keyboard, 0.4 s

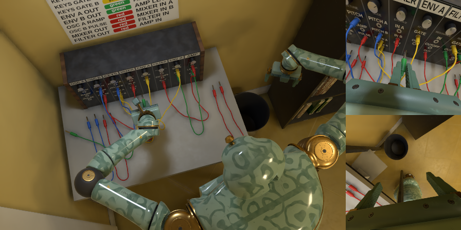R 403 1302 654, 1 100 0, 97 -1 -24, 110. L -190 1242 531, -18 65 74, 97 -2 26, 12. Base. Camera 2227, -5 93 36, 100 6 0

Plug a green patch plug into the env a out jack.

L> d46 f30 w28 e1 x12
